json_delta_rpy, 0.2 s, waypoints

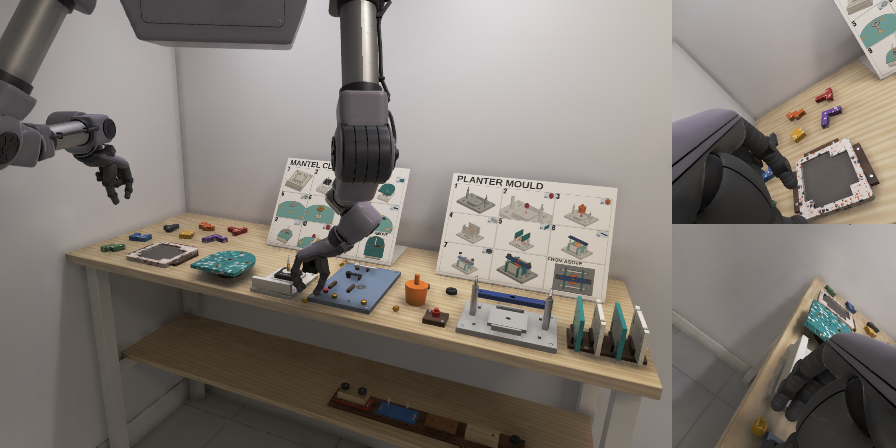R 189 -153 37, 4 9 -100, 47 88 10, 25, tips 15 27 124, 22 67 125, 5 67 125, -11 40 66, -27 38 60. L 361 320 222, 13 -4 -99, -96 26 -14, 12, tips 15 -27 124, 22 -65 125, 5 -43 74, -11 -40 66, -27 -38 59. Base. Camera -863 -114 511, 95 -9 -28, -9 -100 2

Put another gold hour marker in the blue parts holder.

{"right": {"position": {"x": -4.8, "y": 8.8, "z": -14.0}, "rotation": {"roll": 0.0, "pitch": 0.0, "yaw": -0.1}, "thumb": {"thumb_x": 0.1, "thumb_y": 0.0, "thumb_z": 0.3}, "index": {"index_x": 0.2, "index_y": -0.6, "index_z": 0.0}, "middle": {"middle_x": 0.0, "middle_y": 0.0, "middle_z": -0.1}, "ring": {"ring_x": 0.1, "ring_y": 0.8, "ring_z": 0.4}, "little": {"little_x": 0.0, "little_y": 0.0, "little_z": 0.1}}, "left": {"position": {"x": -0.7, "y": -0.4, "z": 0.1}, "rotation": {"roll": -0.6, "pitch": 0.1, "yaw": 0.0}, "grip": 0.13, "thumb": {"thumb_x": -0.1, "thumb_y": 0.8, "thumb_z": 0.1}, "index": {"index_x": -0.6, "index_y": -0.8, "index_z": -0.1}, "middle": {"middle_x": 0.0, "middle_y": 0.0, "middle_z": 0.1}, "ring": {"ring_x": 0.0, "ring_y": 0.1, "ring_z": -0.2}, "little": {"little_x": -0.3, "little_y": 0.2, "little_z": -0.4}}, "base": {"forward": -0.1, "left": 0.0, "turn_left": 0.0}}
